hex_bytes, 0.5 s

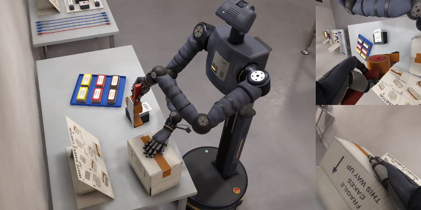R 33 1512 1119, -26 89 -37, -52 -45 -72, 30, tips 55 104 75, 27 143 97, 4 154 102, -18 145 97, -40 122 86. L -92 1232 1269, -66 68 -31, -1 -42 -91, 11, tips 31 -29 124, 16 -56 124, 5 -55 123, -8 -34 105, -25 -20 80. Base. Camera 1648, 1 71 70, 100 -2 0

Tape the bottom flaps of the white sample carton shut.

800800800800800800D878008008008067F78117FC7EE8078067DF8098038087F1AA5752A618138208A2FED800800800800800800800800800800800800800800800800800800
